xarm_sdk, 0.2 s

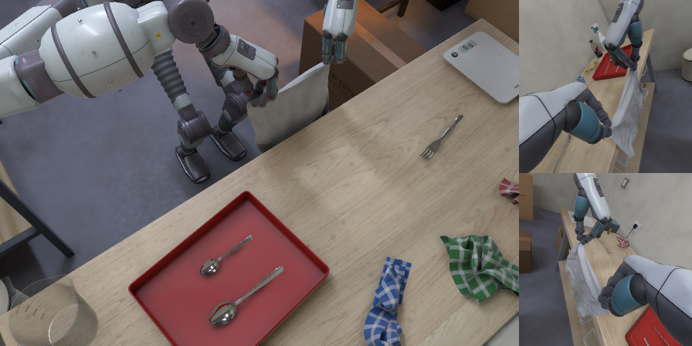R 532 -105 1016, 0 0 -100, 70 71 0, 0, tips 19 54 152, 30 61 155, 5 61 154. L 537 108 1017, 0 0 -100, -73 69 0, 0, tips 21 -51 153, 28 -68 155, 4 -58 154. Base. Camera 1067 -472 1790, -41 29 -87, 58 81 0
right.set_servo_cartesian([532.5, -104.8, 1016.0, -179.8, -0.1, 135.2])
right.set_gripper_position(0)
right.move_thumb(18.7, 54.4, 151.9)
right.move_index(29.9, 61.4, 154.5)
right.move_middle(4.9, 61.5, 153.9)
left.set_servo_cartesian([536.9, 107.8, 1017.1, -179.9, -0.2, -133.5])
left.set_gripper_position(0)
left.move_thumb(21.3, -50.6, 153.4)
left.move_index(28.1, -68.0, 155.4)
left.move_middle(3.9, -58.2, 153.5)
base.move(0.0, 0.0, 0.0)

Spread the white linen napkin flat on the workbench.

right.set_servo_cartesian([534.0, -105.1, 971.7, -179.1, -0.8, 135.2])
right.move_thumb(25.7, 84.3, 137.3)
right.move_index(28.3, 39.3, 144.3)
right.move_middle(6.8, 51.2, 148.5)
left.set_servo_cartesian([538.7, 107.9, 972.6, -180.5, -0.8, -133.5])
left.move_thumb(26.0, -84.2, 137.6)
left.move_index(28.9, -43.1, 144.4)
left.move_middle(6.6, -49.2, 148.4)
base.move(0.1, 0.0, 0.0)
